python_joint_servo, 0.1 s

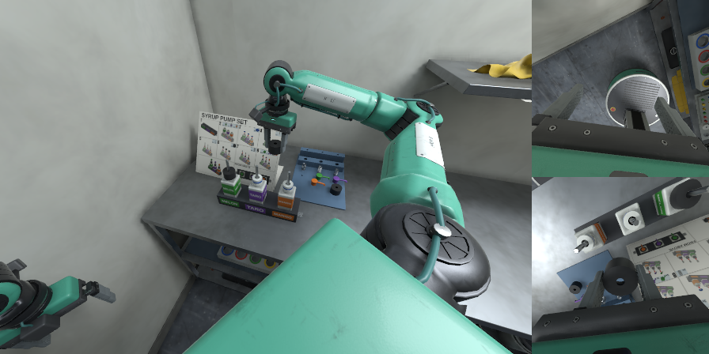R joints 90 73 -75 115 -83 104 -67, 485 -398 283, 0 0 -100, 94 35 0, 47. L joints 53 53 -59 129 73 -103 68, 437 232 119, 0 0 -100, 0 -100 0, 110. Torso joints 674. Base. Head -40 44. Camera 118 -53 629, 55 -46 -70, -64 -77 0
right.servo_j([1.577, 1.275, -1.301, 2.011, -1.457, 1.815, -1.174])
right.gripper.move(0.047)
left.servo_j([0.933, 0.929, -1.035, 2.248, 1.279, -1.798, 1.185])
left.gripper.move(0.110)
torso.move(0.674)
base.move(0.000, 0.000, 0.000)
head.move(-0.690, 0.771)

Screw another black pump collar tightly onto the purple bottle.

right.servo_j([1.603, 1.204, -1.304, 1.996, -1.440, 1.832, -1.461])
right.gripper.move(0.038)
left.servo_j([0.930, 0.930, -1.036, 2.249, 1.276, -1.795, 1.185])
torso.move(0.675)
